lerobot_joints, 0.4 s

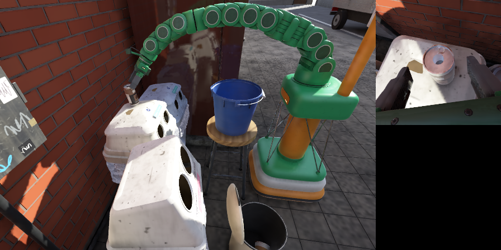R joints -10 23 1 8 21 14 152, 999 221 913, 54 33 -77, 45 -89 -7, 85. Camera 558 1075 1305, 14 -79 -59, -99 -15 -3
{"j1.pos": -10.3, "j2.pos": 23.1, "j3.pos": 1.1, "j4.pos": 8.3, "j5.pos": 20.6, "j6.pos": 14.2, "j7.pos": 151.9, "grip.pos": 90}

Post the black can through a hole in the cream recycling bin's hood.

{"j1.pos": -11.0, "j2.pos": 25.1, "j3.pos": 1.2, "j4.pos": 6.2, "j5.pos": 19.8, "j6.pos": 14.9, "j7.pos": 153.5, "grip.pos": 84}
